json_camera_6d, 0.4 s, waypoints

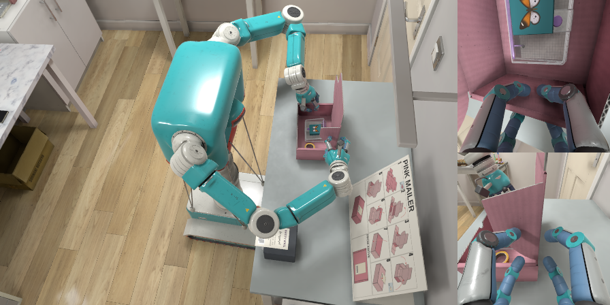R 401 -32 1401, 15 -63 76, 75 57 33, 46, tips 0 -31 125, 28 0 124, 0 28 124, -27 0 124. L 361 -195 1606, 49 50 71, -70 71 -3, 17, tips 0 15 123, 15 0 123, 0 -15 123, -14 0 123. Base. Camera 2160, -12 -52 -85
{"right": {"position": [0.401, -0.032, 1.401], "rotation": [0.641, -0.525, -0.560, 0.753, 0.571, 0.327], "gripper": 0.046, "thumb": [0.000, -0.031, 0.125], "index": [0.028, 0.000, 0.124], "middle": [0.000, 0.028, 0.124], "ring": [-0.027, 0.000, 0.124]}, "left": {"position": [0.361, -0.195, 1.606], "rotation": [0.522, 0.488, -0.699, -0.701, 0.712, -0.026], "gripper": 0.017, "thumb": [0.000, 0.015, 0.123], "index": [0.015, 0.000, 0.123], "middle": [0.000, -0.015, 0.123], "ring": [-0.014, 0.000, 0.123]}, "base": [0.000, 0.000, 0.000]}

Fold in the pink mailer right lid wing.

{"right": {"position": [0.378, -0.002, 1.390], "rotation": [0.633, -0.591, -0.501, 0.747, 0.636, 0.193], "gripper": 0.026, "thumb": [0.000, -0.020, 0.121], "index": [0.016, 0.000, 0.120], "middle": [0.000, 0.016, 0.120], "ring": [-0.015, 0.000, 0.120]}, "left": {"position": [0.349, -0.207, 1.591], "rotation": [0.523, 0.487, -0.699, -0.703, 0.711, -0.031], "gripper": 0.036, "thumb": [0.000, 0.026, 0.123], "index": [0.025, 0.000, 0.123], "middle": [0.000, -0.025, 0.123], "ring": [-0.024, 0.000, 0.123]}, "base": [0.000, 0.000, 0.000]}
